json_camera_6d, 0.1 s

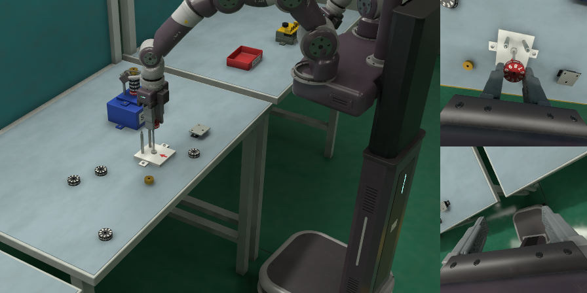R 327 -371 2143, -45 73 51, 66 -11 74, 94. L -195 -73 1824, -2 83 55, 49 -48 73, 35. Base. Camera 1925, 2 -83 -55
{"right": {"position": [0.327, -0.371, 2.143], "rotation": [-0.599, -0.675, 0.431, 0.659, -0.110, 0.744], "gripper": 0.094}, "left": {"position": [-0.195, -0.073, 1.824], "rotation": [-0.871, -0.287, 0.399, 0.491, -0.476, 0.730], "gripper": 0.035}, "base": [0.000, 0.000, 0.000]}

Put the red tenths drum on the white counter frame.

{"right": {"position": [0.327, -0.371, 2.143], "rotation": [-0.599, -0.675, 0.431, 0.659, -0.110, 0.744], "gripper": 0.094}, "left": {"position": [-0.197, -0.070, 1.826], "rotation": [-0.871, -0.288, 0.399, 0.492, -0.475, 0.730], "gripper": 0.025}, "base": [0.000, 0.000, 0.000]}
